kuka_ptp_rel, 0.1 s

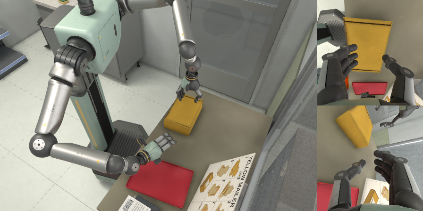R joints -12 63 -4 100 -36 33 51, 506 -297 965, 49 83 -28, 34 11 93, 19, tips 0 -19 145, 23 18 146, 0 17 146, -23 18 147. L joints 109 0 -123 84 -59 23 -16, 545 -21 989, 0 -1 -100, 98 -17 0, 60, tips 0 40 145, 23 -39 146, 0 -38 147, -23 -39 147. Torso joints 801. Base. Camera 645 -867 1934, -20 61 -77, 96 28 -3

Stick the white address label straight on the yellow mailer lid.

R: PTP_REL {A1 -6.64, A2 -1.50, A3 5.92, A4 1.76, A5 1.99, A6 -1.07, A7 -0.19}
R: GRIP(18.9)
L: PTP_REL {A1 0.18, A2 0.03, A3 -0.64, A4 -1.60, A5 -0.03, A6 1.08, A7 -1.50}
L: GRIP(59.8)
